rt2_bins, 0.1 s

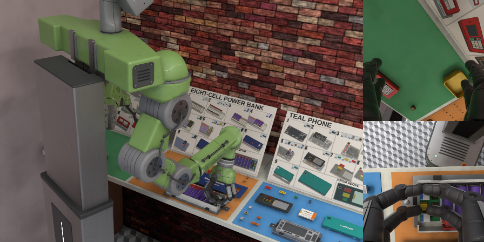R 357 -168 26, -25 -9 -96, -34 94 0, 0, tips 19 -7 130, 18 6 129, -18 11 131, -18 -11 131. L 337 456 111, 0 0 -100, 92 -39 0, 126, tips 18 74 147, 18 -74 147, -18 -74 147, -18 74 147. Base. Camera -628 -1095 1029, 58 68 -45, 77 -64 4

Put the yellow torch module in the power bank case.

0 128 128 128 128 128 128 255 128 126 128 128 130 129 128 130 128 128 126 128 128 128 128 128 128 128 0 128 128 128 128 128 128 128 128 128 128 128 128 128 128 128
